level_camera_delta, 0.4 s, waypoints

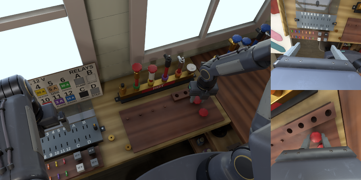R 286 854 482, 0 100 0, 100 0 3, 37. L -252 606 225, 0 100 0, 94 0 35, 110. Base. Camera 884, 1 85 53, 100 -1 0

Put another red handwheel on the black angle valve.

R480403515500501500490 L500500500500500500500 B500500500
